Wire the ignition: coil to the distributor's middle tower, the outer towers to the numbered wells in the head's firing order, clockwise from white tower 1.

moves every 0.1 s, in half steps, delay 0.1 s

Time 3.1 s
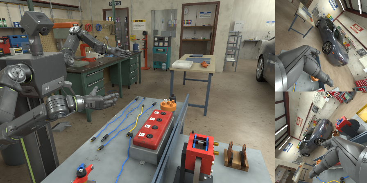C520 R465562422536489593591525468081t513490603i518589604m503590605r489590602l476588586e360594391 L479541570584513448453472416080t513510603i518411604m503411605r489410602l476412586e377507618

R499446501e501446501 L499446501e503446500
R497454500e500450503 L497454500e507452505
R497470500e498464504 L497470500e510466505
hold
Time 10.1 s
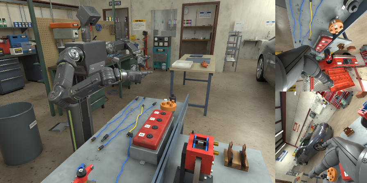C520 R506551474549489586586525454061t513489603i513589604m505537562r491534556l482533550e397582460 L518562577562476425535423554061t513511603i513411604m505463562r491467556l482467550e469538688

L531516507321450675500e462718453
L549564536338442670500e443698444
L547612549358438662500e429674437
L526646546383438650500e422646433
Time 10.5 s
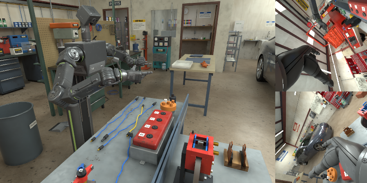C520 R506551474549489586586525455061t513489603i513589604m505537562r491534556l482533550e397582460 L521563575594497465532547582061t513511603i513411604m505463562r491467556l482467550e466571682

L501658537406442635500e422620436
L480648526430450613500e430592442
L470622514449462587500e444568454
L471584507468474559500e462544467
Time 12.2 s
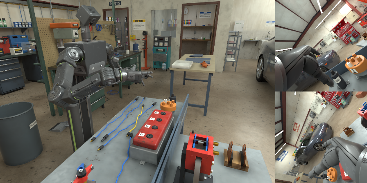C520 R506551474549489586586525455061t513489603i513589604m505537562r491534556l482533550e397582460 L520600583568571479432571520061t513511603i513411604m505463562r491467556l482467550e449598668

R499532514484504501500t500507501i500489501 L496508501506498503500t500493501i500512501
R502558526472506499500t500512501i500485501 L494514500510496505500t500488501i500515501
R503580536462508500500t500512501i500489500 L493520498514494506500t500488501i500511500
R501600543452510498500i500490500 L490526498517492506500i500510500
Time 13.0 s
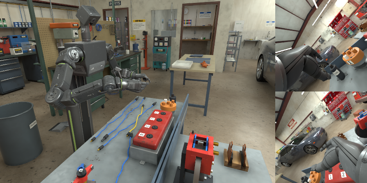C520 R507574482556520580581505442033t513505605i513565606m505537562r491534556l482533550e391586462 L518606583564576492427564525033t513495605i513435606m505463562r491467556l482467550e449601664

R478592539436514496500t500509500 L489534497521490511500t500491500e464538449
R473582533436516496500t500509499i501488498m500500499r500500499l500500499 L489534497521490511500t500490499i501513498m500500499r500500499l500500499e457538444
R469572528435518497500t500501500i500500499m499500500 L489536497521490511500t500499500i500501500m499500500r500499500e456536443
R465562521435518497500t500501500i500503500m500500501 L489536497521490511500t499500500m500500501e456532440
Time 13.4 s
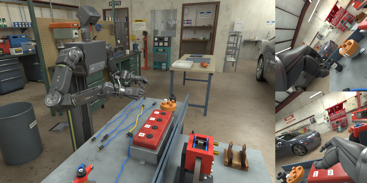C520 R504591488563544564576481438020t513516605i513559605m505537562r491534556l482533550e386593469 L517612583560580505422556528019t513484605i513440605m505463562r491467555l482467550e444607656

R461554517436520499500t500499500m500500501r500500501 L489536497522490509500t500501500m500500501e455530439
R457546509438520500500r500500501 L489536497521490511500l500500501e453526437
R453538505438522503500l500500501 L489536497521490511500e453524437
R449530501438522503500 L489536497521490511500e455520436
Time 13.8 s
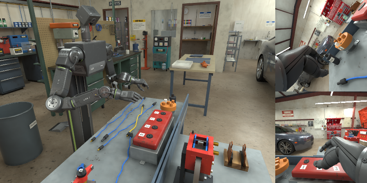C520 R499601490569562538569458441021t513516605i513562605m505537563r492533556l482533550e380603481 L515618582554582518417548530020t513484605i513438606m505463563r491466556l482467550e436612646

R445524499439524504500 L489536497522490509500e456516434
R441516495439524507500 L489536497522490509500r500501500e458512436
R438510492439526510500 L489536497521490511500e469510445
R437508490441526513500 L489536497519490509500
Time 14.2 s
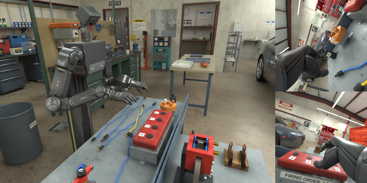C520 R490606489570571506564441450021t513516604i513562605m505537563r492533556l482533550e372608494 L513624582548582531413540530020t513483604i513438606m505463563r491466556l482467550e429615636

R440510490443524517500 L489536497519490509500
R456522497446522527500 L490536495521490511500e486504456
R476538503453520538500 L490536495521490511500e477502445
R498556513461518546500 L492536497521490511500e472500439
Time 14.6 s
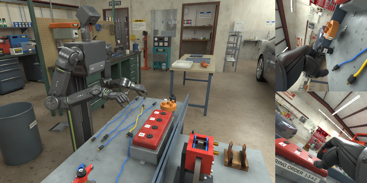C520 R481608486562574473564432463021t513516604i513562605m505537563r492533556l482533550e365609505 L511630582541580543410531529020t513483604i513438606m505463563r491467556l482467550e427616629

R513568518467516552500 L492536497521490511500e478500447
R522574524471514557500 L490536498522490509500e495500459
R526578525472514558500 L490536498522490509500e512502475
R527578527473514560500 L493536498521490511500e519502480
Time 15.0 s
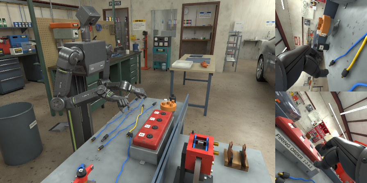C520 R480617487541579454575442469021t513516604i513562605m505537563r492533556l482533550e373613510 L510635582535577553407523527020t513483604i513438606m505463563r491467556l482467550e423616620

R528578528475514558500 L494534500521490511500e517500474
R527578527475514558500 L496534501521490511500e507498466
R524578524475514558500 L497530503519490509500e500498459
R518570516476512551500 L498526504518490508500e498496459
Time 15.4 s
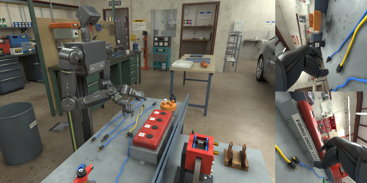C520 R484631491506578438589468469021t513516604i513562605m505537563r492533556l482533550e387616516 L509642582526571565404514524020t513483604i513438606m505463563r491467556l482467550e426616616

R511560509481510544500e562500538 L498522504515492508500e499496463
R506544503486508535500e542498537 L500516503511494506500e498496472
R500534500490506525500e530498535 L500512503510496505500e501498480
R499520499494504517500e517500522 Le501498486
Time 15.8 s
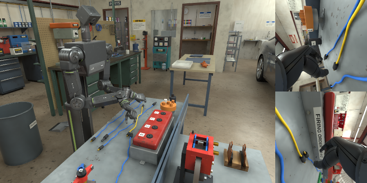C520 R486642492482568429593489465021t513516604i513562605m505537563r492533556l482533550e397616522 L509646582519566573402507520020t513483604i513438606m505463563r491467556l482467550e425615610

R499512499495502510500 L499504501
R499506499 L499502501
hold
hold
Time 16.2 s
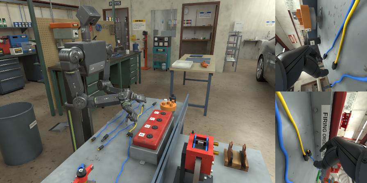C520 R486645492475564427593495464021t513516604i513562605m505537563r492533556l482533550e400616525 L509647583518564575402505519020t513483604i513438606m505463563r491467556l482467550e425615608

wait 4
R497498503
hold
hold
hold
L500506506
L501516510e509502510
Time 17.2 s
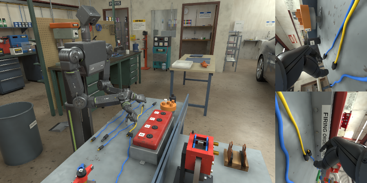C520 R486645492475564427593495464021t513516604i513562605m505537563r492533556l482533550e400616525 L509647583518564575402506519020t513483604i513438606m505463563r491467556l482467550e425615608

L503532519e517504522
L505544523501498501500e524506529
L503544521e523504528
L502536517e520504522
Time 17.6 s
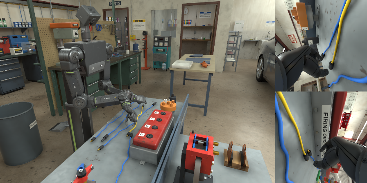C520 R486645492475564427593495464021t513516604i513562605m505537563r492533556l482533550e400616525 L509651585518564575402505519020t513483604i513438606m505463563r491467556l482467550e427616611

R497498500 L501524510
L501516507
hold
hold
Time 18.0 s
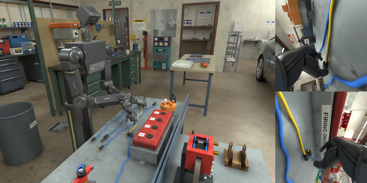C520 R486645492475564427593495464021t513516604i513562605m505537563r492533556l482533550e400616525 L510656587517564575402505518020t513483604i513438606m505463563r491467556l482467550e430616614

hold
hold
L497500500t500495500i500506500
L497502500
Lt500495500i500506500
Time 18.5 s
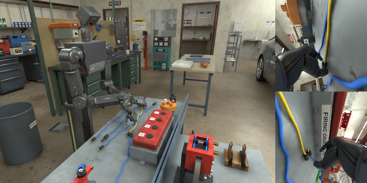C520 R486645492475564427593495464021t513516604i513562605m505537563r492533556l482533550e400616525 L510657587517564575402505518016t513481604i513441606m505463563r491467556l482467550e430616614

L499502501t500496500i500506500
Lt499496500i500506500
Lt500496500i501507500
Lt500496500i501507500
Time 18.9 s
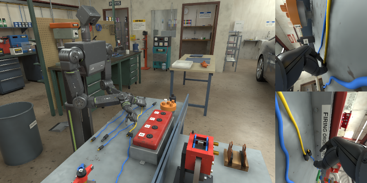C520 R486645492475564427593495464021t513516604i513562605m505537563r492533556l482533550e400616525 L510657587517564575402505518008t513476605i513448606m505463563r491467556l482467550e430616614

Lt500497499i500505498
L497500500t501490497i502512495m500500498r500499498l501500498
Lt502482494i503517492m500500497r500500497
Lt502479493i503518492l501500498
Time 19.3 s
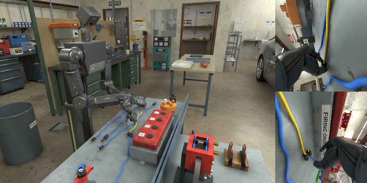C520 R486645492475564427593495464021t513516604i513562605m505537563r492533556l482533550e400616525 L510657587517564575402505518006t513476605i513451605m505463562r491466555l482467550e430616614

Lm500500497r500500498l501500498
Lr500500498l501500498
Li503518492m500500497r500500498l500500498
hold
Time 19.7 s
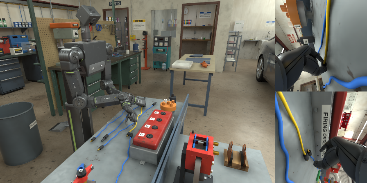C520 R486645492475564427593495464021t513516604i513562605m505537563r492533556l482533550e400616525 L510657587517564575402505518005t512474604i514451605m505463558r492467552l483467547e430616614

L499498501t503480493m500500497r500500498l500500498
R500500506 L500494506
R501502513 L502488511m500500498r500500498l500499498
R505504523e508498500 L506484524m500500498r500499498
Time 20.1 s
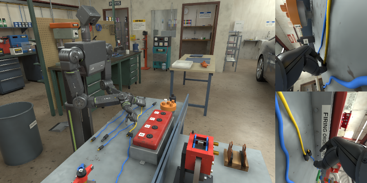C520 R486645492475564427593495464021t513516604i513562605m505537563r492533556l482533550e400616525 L510657587517564575402505518005t512475604i513451605m505463555r492467550l482467545e430616614

R506506530e511498501 L508482536e491500519
R507506534e513498499 L511484542e486500521
R507506534e514498501 L509490543e482500513
R506504527 L508492536e487500512
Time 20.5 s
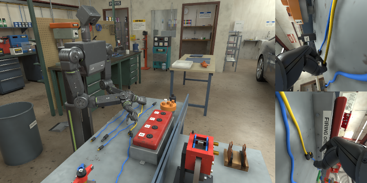C520 R487646497475564427593495464021t513516604i513562605m505537563r492533556l482533550e401616525 L511655593517564575402505518005t512475604i513451605m505463554r492466548l482466544e429616617

R505504520 L506494527t503480493m500499499r500499499l500499499e491500511
R502504514 L503496519
Re506500495
L501498507
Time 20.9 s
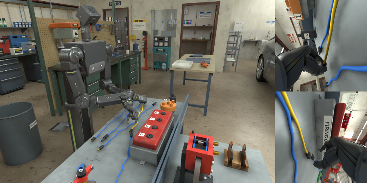C520 R488647500475564427593495464021t513516604i513562605m505537563r492533556l482533550e403616526 L513654597517564575402505518005t513475604i513451605m505462553r492465547l482465543e427616619

R499500501
Li503518493r500499499
hold
hold
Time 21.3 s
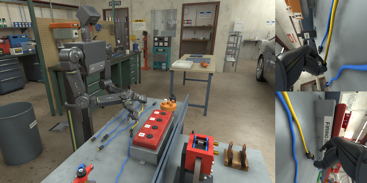C520 R488647500475564427593495464021t513516604i513562605m505537563r492533556l482533550e403616525 L513654598517564575402505518005t513474604i514451606m505462553r492464547l482465543e427616619

hold
R499506496500496500500
R499516493500494500500e491500502
R498532486500490500500e486502505
R498544483500488500500e484502501
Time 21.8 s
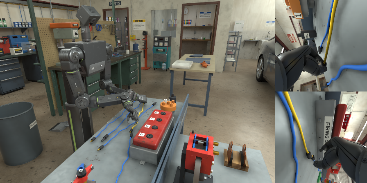C520 R488648500476564427594495465021t513516604i513562605m505537563r492533556l482533550e403616524 L513654598517564575402505518005t513474604i514451606m505462553r492464547l482465543e427616619

R497544481500490500500
R495536486
R496524490
R497516494
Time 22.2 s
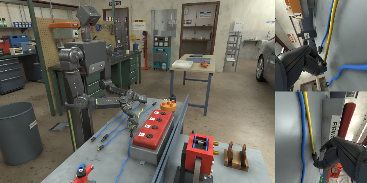C520 R488655497480564426595495470021t513516604i513562605m505537563r492533556l482533550e401616524 L513654598517564575402505518005t513474604i514451606m505462553r492464547l482465543e427616619

hold
hold
hold
hold
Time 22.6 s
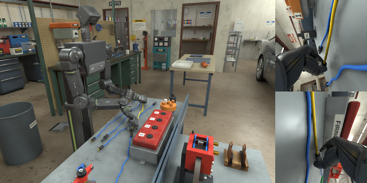C520 R488657496480564426595495471021t513516604i513562605m505537563r492533556l482533550e401616524 L513654598517564575402505518005t513474604i514451606m505462553r492464547l482465543e427616619

R499500501t500505500i500496500
R497502500
Rt500505500i500495500
R497502500t500504500i500495500
R499502501t500504500i500495500
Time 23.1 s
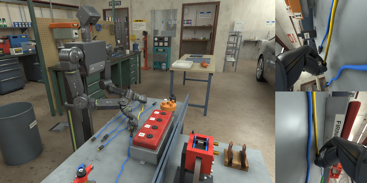C520 R488657496480564426595495471013t513521604i513558605m505537563r492533556l482533550e401616524 L513654598517564575402505518005t513474604i514451606m505462553r492464547l482465543e427616619

Rt500504500i500495500 Lt504481493i503519492
Rt500504500i500495500
Rt499504500i500495500
Rt500501500i500498500
